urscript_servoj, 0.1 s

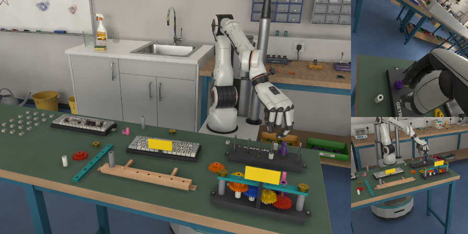R joints -27 -21 127 13 45 -52, 415 271 961, 4 3 -100, 61 79 5, 26, tips 22 43 177, 34 89 178, 9 90 178, -14 57 94, -30 56 85. Torso joints 361. Base. Camera 1560 249 1513, -86 -30 -41, -32 95 0
servoj([-0.4760, -0.3619, 2.2238, 0.2267, 0.7892, -0.9088])
rq_move(207)
set_thumb([0.022, 0.043, 0.177])
set_index([0.034, 0.089, 0.178])
set_middle([0.009, 0.090, 0.178])
set_ring([-0.014, 0.057, 0.094])
set_little([-0.030, 0.056, 0.085])
set_torso([0.361])
set_base([0.000, 0.000, 0.0000])

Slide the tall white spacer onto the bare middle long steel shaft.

servoj([-0.4856, -0.3856, 2.3133, 0.3465, 0.7972, -1.1028])
set_thumb([0.021, 0.042, 0.176])
set_base([0.000, 0.000, 0.0002])
